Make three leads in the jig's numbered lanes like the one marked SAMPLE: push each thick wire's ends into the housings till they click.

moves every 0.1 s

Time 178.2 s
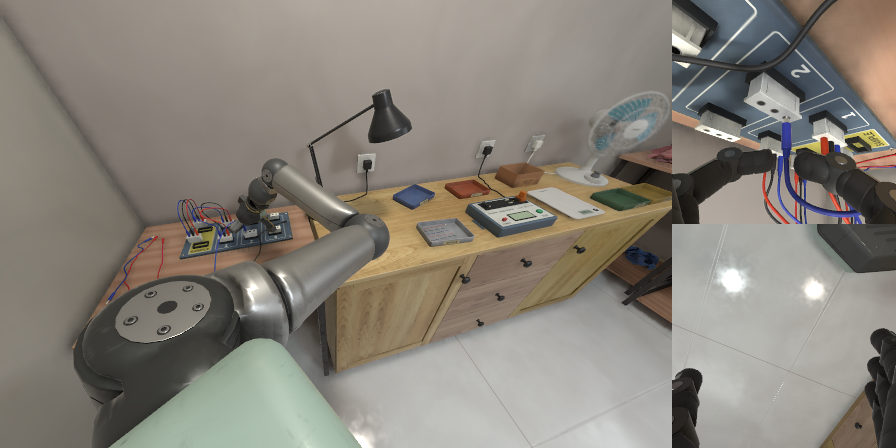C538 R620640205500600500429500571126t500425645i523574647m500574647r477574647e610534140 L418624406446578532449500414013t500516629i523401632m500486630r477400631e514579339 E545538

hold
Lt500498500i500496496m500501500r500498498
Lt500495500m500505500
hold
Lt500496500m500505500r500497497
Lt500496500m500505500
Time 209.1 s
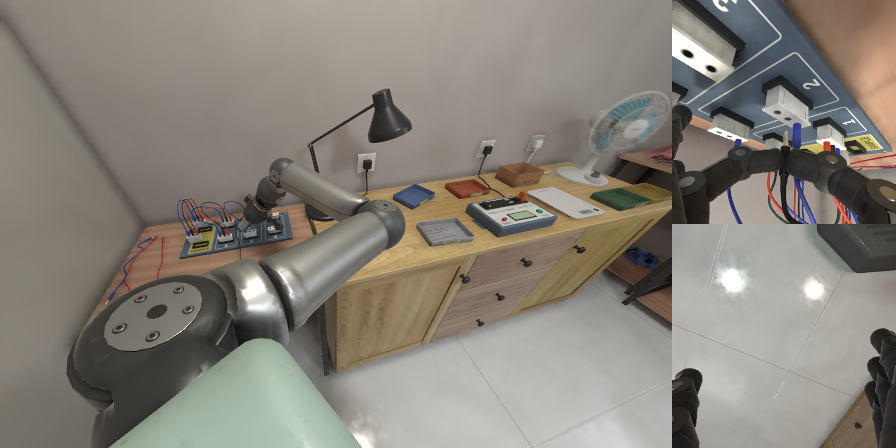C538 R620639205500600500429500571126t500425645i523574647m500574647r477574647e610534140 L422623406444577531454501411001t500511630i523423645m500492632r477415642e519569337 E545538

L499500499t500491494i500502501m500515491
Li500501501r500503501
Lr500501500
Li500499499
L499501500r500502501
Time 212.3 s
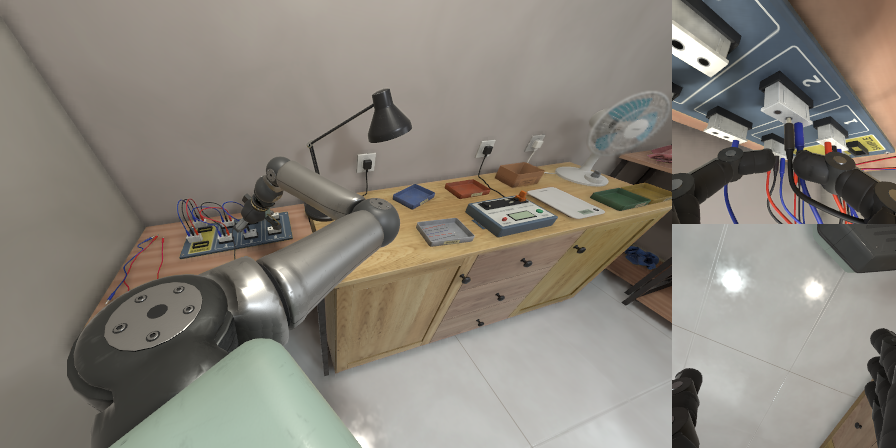C538 R620639205500600500429500571126t500425645i523574647m500574647r477574647e610534140 L421623406445578530453500412012t500516629i523398630m500486631r477397629e517569339 E545538

hold
Lt500497501m500504500
Lt500496501m500505500
Lt500496500m500505500
Lt500495500m500505500
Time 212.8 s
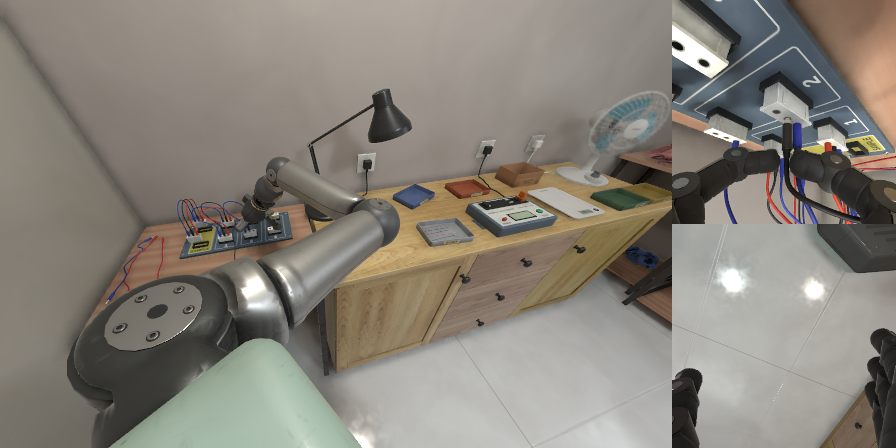C538 R620639205500600500429500571126t500425645i523574647m500574647r477574647e610534140 L421624406445578530453500412005t500513629i523398630m500490631r477397629e517569339 E545538

Lm500505500
Lt500496500m500505500
Lt500497497m500506496
Lt500490493i500503502m500516489r500503503
Lt500485488i500506505m500524481r500506505
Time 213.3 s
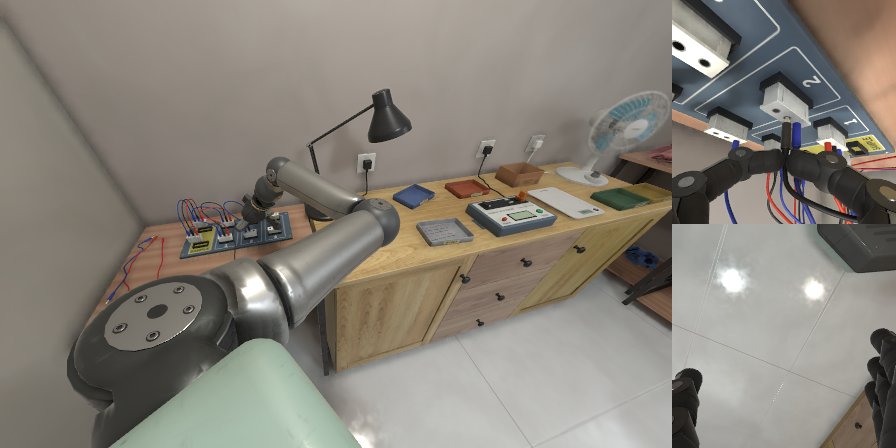C538 R620639205500600500429500571126t500425645i523574647m500574647r477574647e610534140 L421623406445578530453500412000t500511630i523399630m500493631r477398630e517569339 E545538

Lt500484488i500506505m500525480r500506505
L499501500i500506505r500506505
L500503499t500484488i500506505r500506505
L501505499i500507505r500506505
L501507499i500506504r500506504
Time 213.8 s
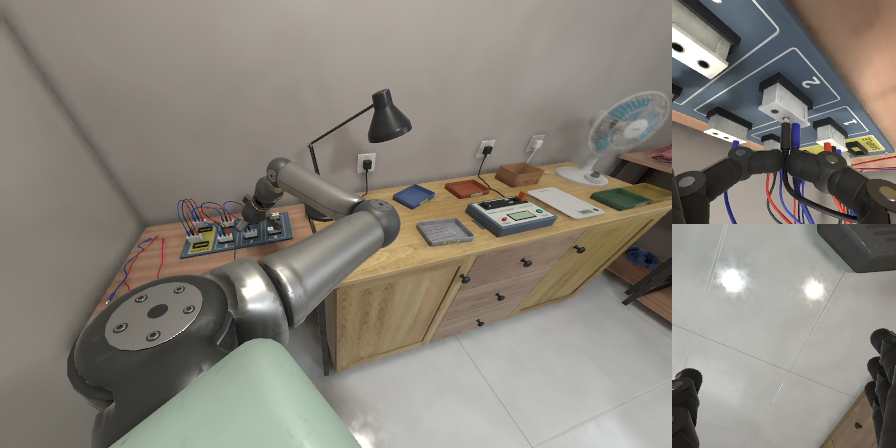C538 R620639205500600500429500571126t500425645i523574647m500574647r477574647e610534140 L421624407444578530453501411000t500510630i523408638m500492631r477407637e518570339 E545538

L500509500
L498511501i500504502r500503502
L498512501i500504502r500504502
L498511501i500504502
L499510500i500505502r500503502
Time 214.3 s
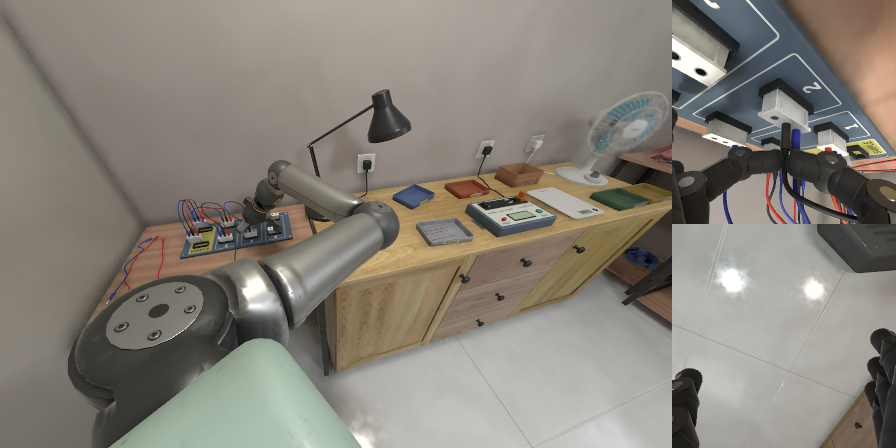C538 R620640205500600500429500571126t500425645i523574647m500574647r477574647e610534141 L421625407444577530453501412000t500510629i523415642m500492631r477414642e517571339 E545538

Li500505502r500504502
Li500505502
hold
Li500503501r500502501
L499508500t500485490i500499500m500523483r500499499
L499504500t500492494i500490495m500514491r500491494e501496500
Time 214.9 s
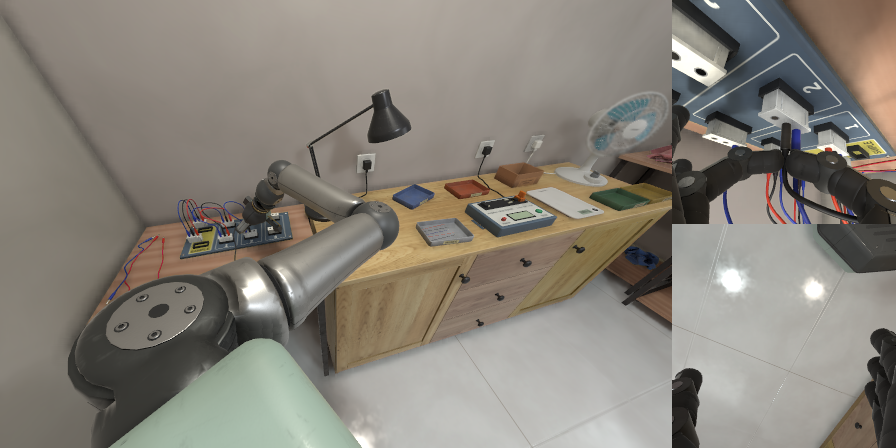C538 R620640205500600500429500571126t500425645i523574647m500574647r477574647e610534141 L421625407444578530453501412000t500510629i523421644m500492631r477419644e517571340 E545538

L500503499t500499498i500485491m500502498r500483489e502496499
L502503499t500506500i500479486m500493500r500484489
L508500495t500508500m500490500r500489492
L518495490t500508501i500491493m500490501r500493494
L522488484503493497500t500504500i500497497m500496500
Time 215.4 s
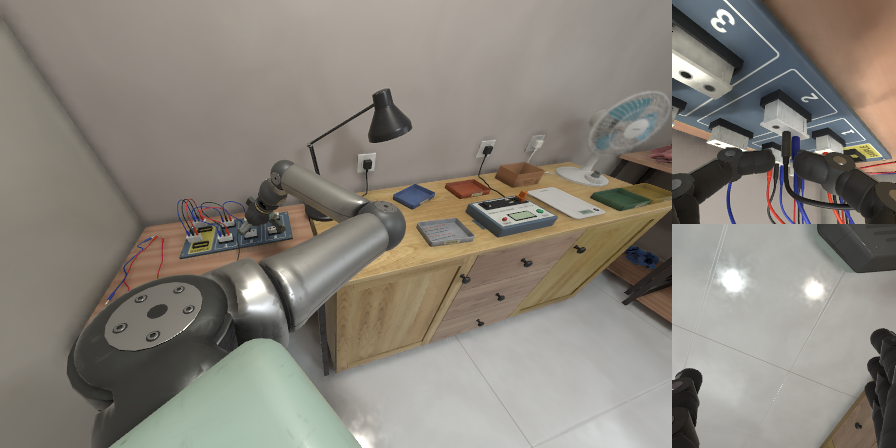C538 R620639205500600500429500571126t500425645i523574647m500574647r477574647e610534140 L424625405445578529453500412012t500516629i523399631m500486630r477401632e521569335 E545538

L521485478508480490500t500501500
L514487476513469485500t500499500m500501500
L507491478515461482500e501463503
L503495480515457481500
L501495483514455482500
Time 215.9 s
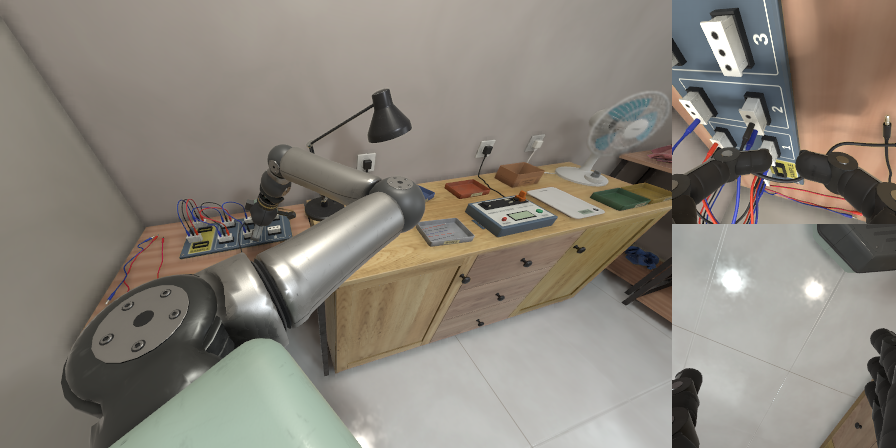C538 R620639205500600500429500571126t500425645i523574647m500574647r477574647e610534140 L432619394452585520505525403016t500517629i523397629m500484631r477398629e524553334 E545538

L500496485513455485500
L500496486511454486500
L501496486510452487500e482468510
L500496486509452489500e481467508
L500497486508451491500e480470507
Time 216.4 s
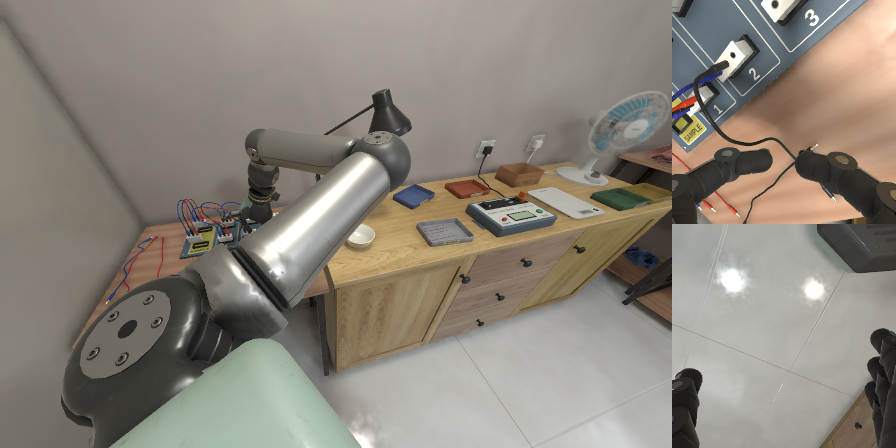C538 R620639205500600500429500571126t500425645i523574647m500574647r477574647e610534140 L434617384467594502586531459015t500517629i523397629m500484631r477398629e515536339 E545538

L500497485506450493500e479473507
L499497486504451494500e476475508
L499497487503450495500e475475507
L499497486501450497500e473476506
L499497485499450499500e472477505
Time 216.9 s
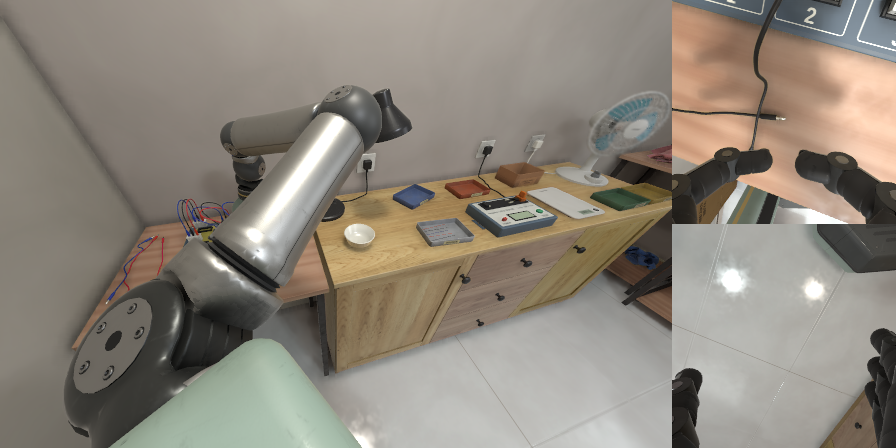C538 R620639205500600500429500571126t500425645i523574647m500574647r477574647e610534140 L434615376483597485584522550015t500517629i523397629m500484631r477398629e502522343 E545538

L498498486498450501500e471479505
L497498486497450502500e469480504
L497498486495450504500e467481503
L497498486493451505500
L496499486491451506500
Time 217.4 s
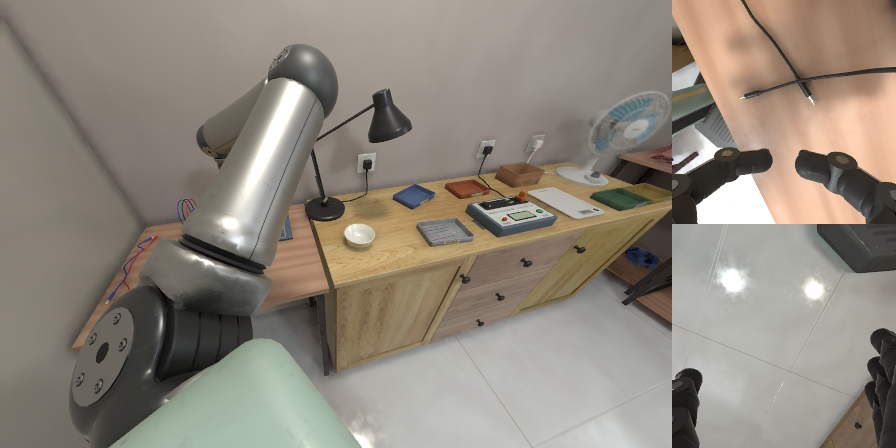C538 R620639205500600500429500571126t500425645i523574647m500574647r477574647e610534140 L434614369499595470510530595015t500517629i523397629m500484631r477398629e485511344 E545538

L494499486490451508500
L493500486488452510500
L493501486486453511500
L493504487485454512500
L491506487484455513500
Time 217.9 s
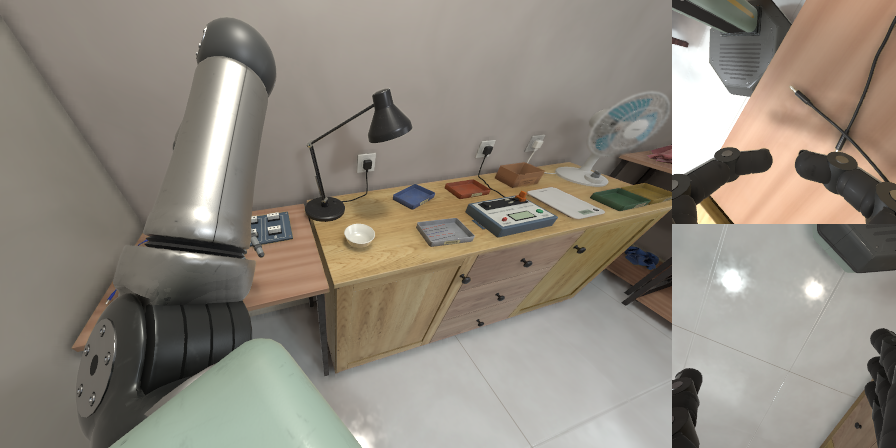C538 R620639205500600500429500571126t500425645i523574647m500574647r477574647e610534140 L431615361516588455428542556015t500517629i523397629m500484631r477398629e463505345 E545538

L491509489482456515500
L491512491480457516500
L491515495480460516500
L492517496481465515500
L494519497486476511500
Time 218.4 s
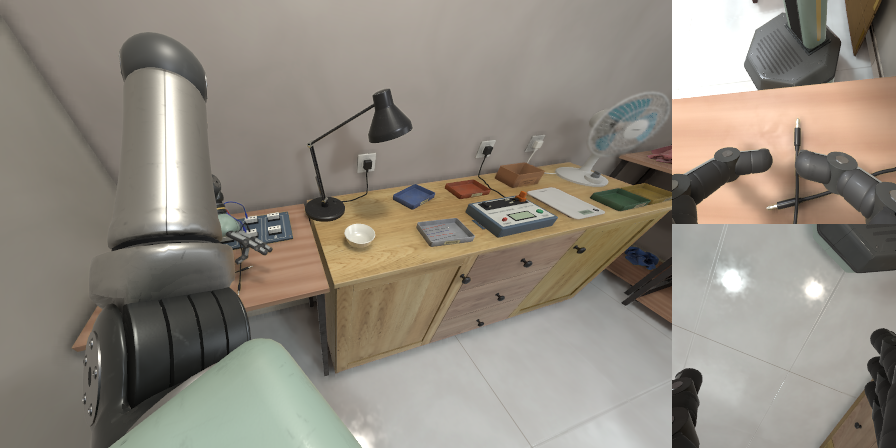C538 R620639205500600500429500571126t500425645i523574647m500574647r477574647e611534140 L427622357532577444405521475015t500517629i523397629m500484631r477398629e438510344 E545538

L497520498493488506500
L498516498498496503500
L499507499500499501500
hold
hold
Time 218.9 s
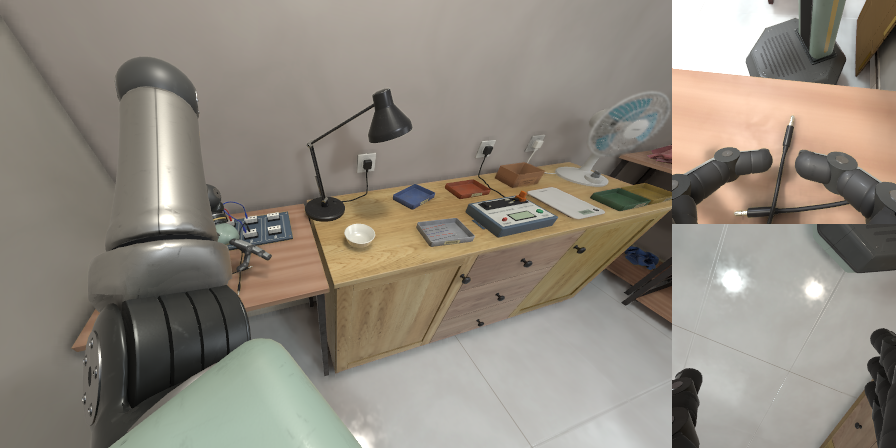C538 R620639205500600500429500571126t500425645i523574647m500574647r477574647e611534140 L426628357534575443408514463015t500517629i523397629m500484631r477398629e433515346 E545538

hold
L500499499
L501499499
hold
hold
L500499499
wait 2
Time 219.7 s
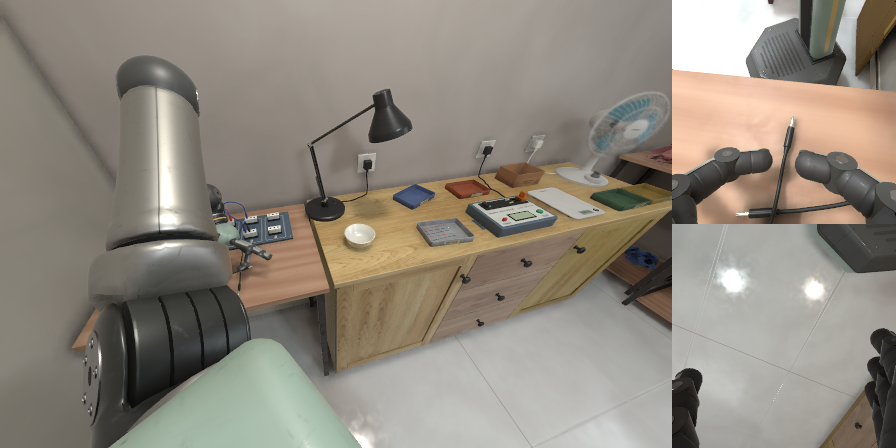C538 R620639205500600500429500571126t500425645i523574647m500574647r477574647e611534140 L426628357534575443408514464015t500517629i523397629m500484631r477398629e434515346 E545538

L502507494497505499500
L505515489494510498500
L506519488493512498500
L505519489494511498500
L503515492496507498500
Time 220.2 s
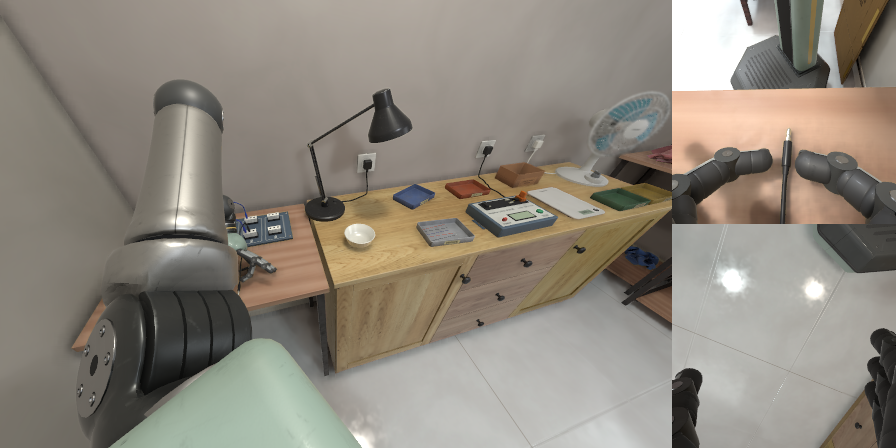C538 R620639205500600500429500571126t500425645i523574647m500574647r477574647e611534140 L428636352526568431404514477015t500517629i523397629m500484631r477398629e440523352 E545538

L501511494
hold
L500502498
L500502499500500500500t500499501m500503500
Lt500497501m500505500
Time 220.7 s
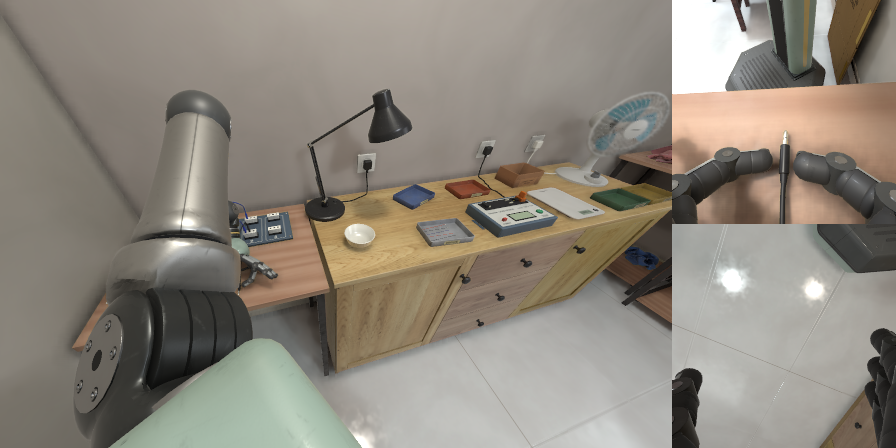C538 R620639205500600500429500571126t500425645i523574647m500574647r477574647e611534140 L428638351524567429403514480013t500516628i523397629m500485631r477398629e441526354 E545538

Lm500505500
Lt500497501m500505500
Lt500497501m500505500
Lt500497501m500505500
Lt500497501m500505500
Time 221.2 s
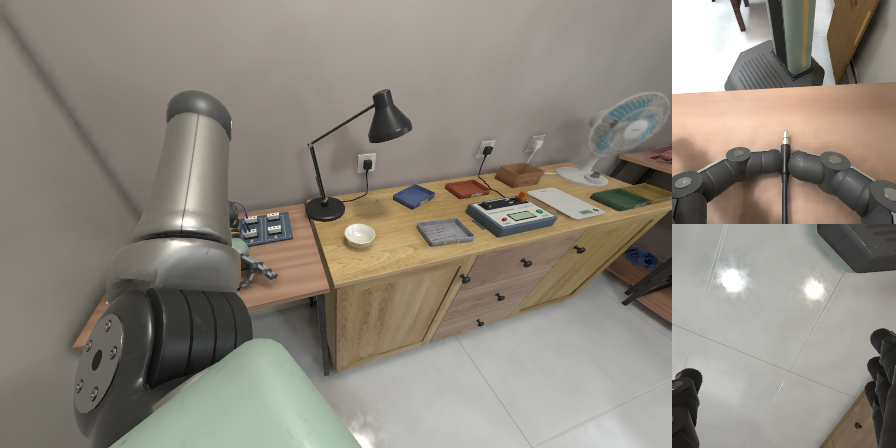C538 R620639205500600500429500571126t500425645i523574647m500574647r477574647e611534140 L428638351524567429403513480003t500512628i523397629m500492631r477398629e441526354 E545538

Lt500502501m500501500
Lt500496497i500503502m500510493r500502502
Lt500490493i500505505m500518486r500504504
Lt500486491i500506505m500523481r500506505
L501501499i500506505r500506505
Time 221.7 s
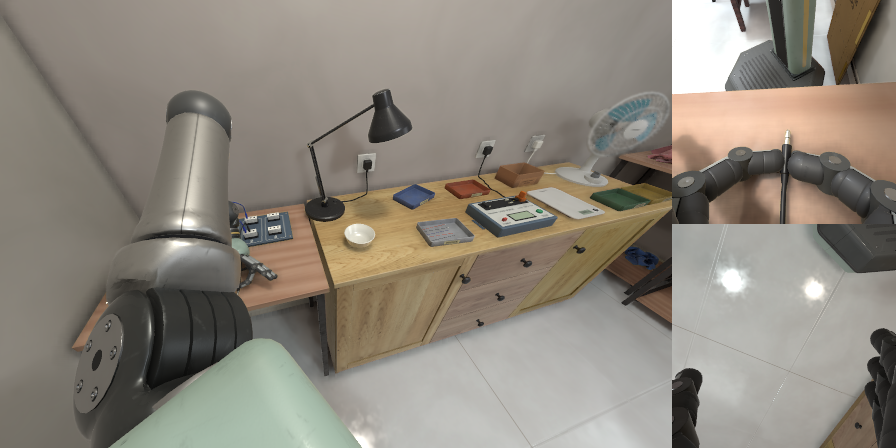C538 R620639205500600500429500571126t500425645i523574647m500574647r477574647e611534140 L428638351524567429403514480002t500512628i523400632m500493631r477400631e441526354 E545538

L501497499t500485491i500508506m500524481r500506505
L500490499i500505504r500506505
L499482499m500525480r500506505
L500478499t500489493i500501500m500521484r500507505
L500482499t500492496i500502501m500516489r500507505
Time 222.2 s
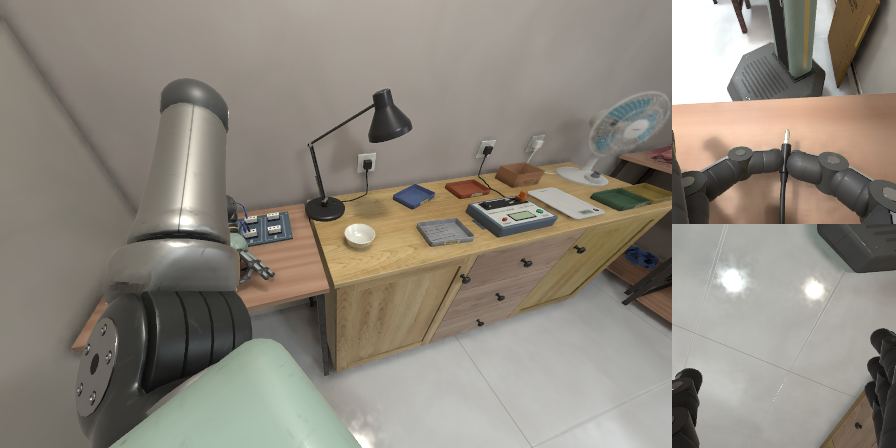C538 R620639205500600500429500571126t500425645i523574647m500574647r477574647e611534140 L428632351524567430403514480001t500511628i523411640m500492632r477407637e441521352 E545538

L500491499t500494497i500502501m500513491
Lt500494496i500505503r500504502
Li500504502r500501501
hold
Li500502501r500502501
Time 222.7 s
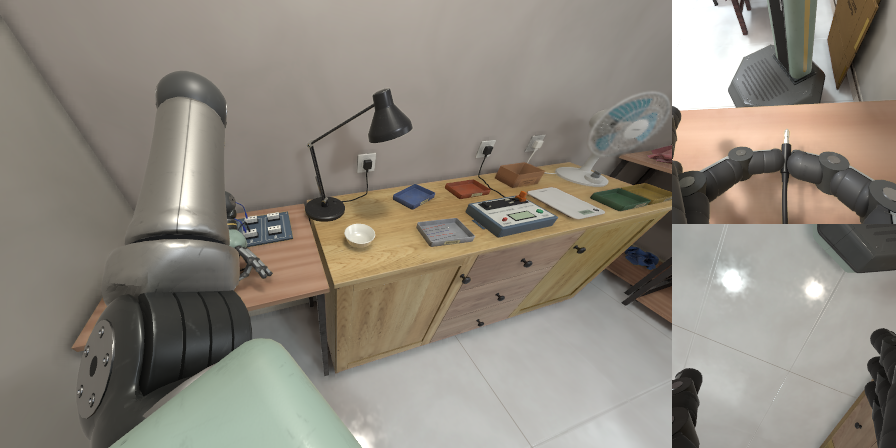C538 R620639205500600500429500571126t500425645i523574647m500574647r477574647e611534140 L428630351524567429403514480001t500512629i523417643m500493632r477412641e441519351 E545538

L499498499501501499500i500503501r500501500
L497489502504507495500
L495479505508515490500i500503501r500502501
L492469508511523486500i500503501r500504502
L490463510513529483500
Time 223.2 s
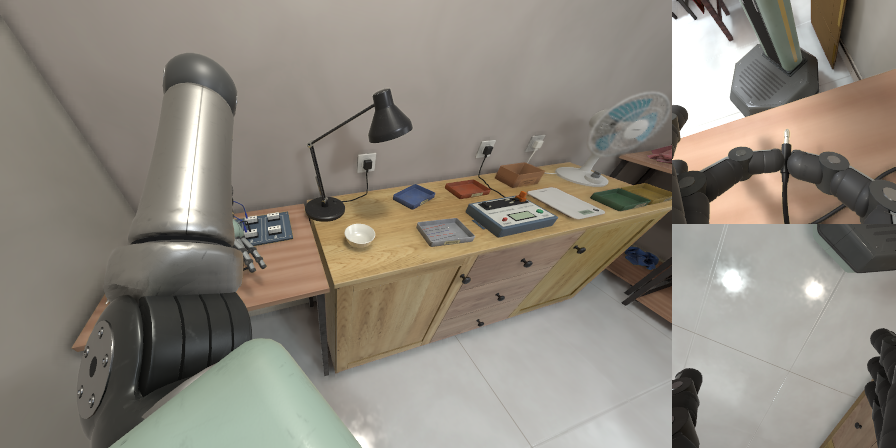C538 R620639205500600500429500571126t500425645i523574647m500574647r477574647e611534140 L426620354518572433405531509001t500512629i523421644m500493631r477417643e448514349 E545538

L489464511514534481500t500492495m500515489r500503502
L489470511514538479500t500490494m500518487r500503501
L488476512513541479500t500489493m500520485
L488480512512543481500t500487492m500522483r500501500
L489483512511544482500t500486490m500524480r500502501
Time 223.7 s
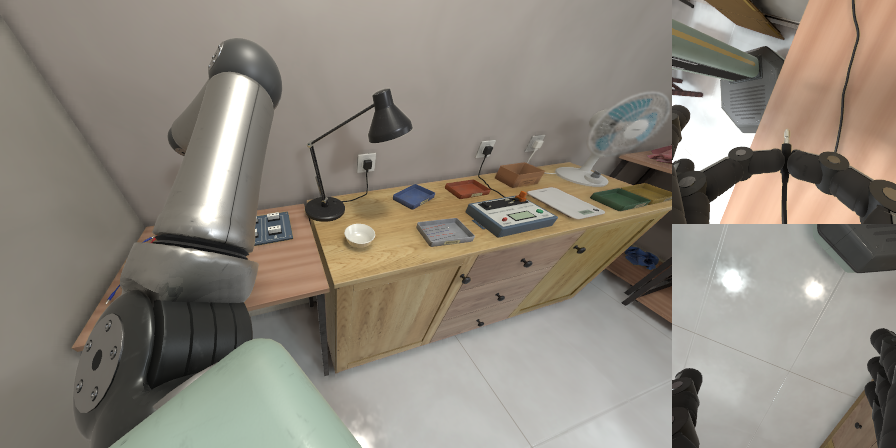C538 R620639205500600500429500571126t500425645i523574647m500574647r477574647e611534140 L419606361500584446456549575001t500512629i523422645m500493632r477420644e466510348 E545538

L489485511509545483500t500485490
L488487511507547484500e531510501
L489488512505548486500e529509499
L489489512503549488500e528512499
L489490511502549490500e526509497
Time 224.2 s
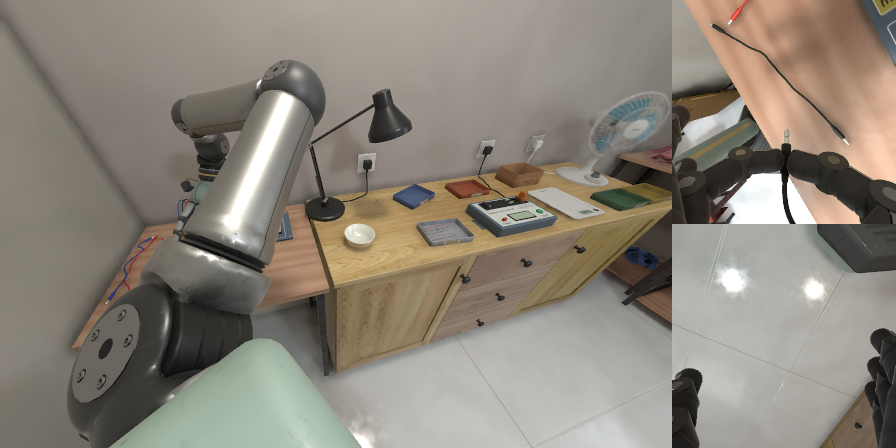C538 R620639205500600500429500571126t500425645i523574647m500574647r477574647e610534140 L413600368482591462544542579001t500511629i523422645m500492632r477422645e482516349 E545538

L490490511500549491500e525510497
L491490512498549493500e524515499
L493491513497549495500
L495491514495549496500
L497491514494548499500e522514496
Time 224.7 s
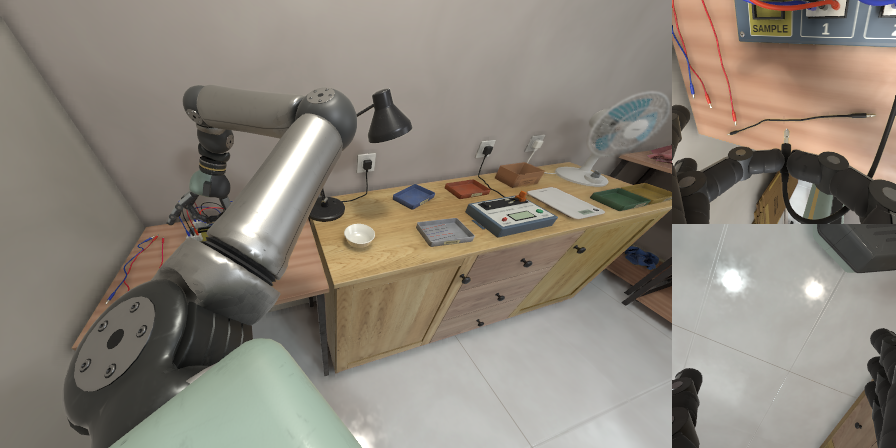C538 R620639205500600500429500571126t500425645i523574647m500574647r477574647e610534140 L409595376465592481593537508001t500511629i523422645m500492632r477422645e495524348 E545538

L500491516493548500500e522508492
L504490517491548502500e523512492
L508490519489547505500t500484489m500526479
L515490524488545506500
L522490528487544507500
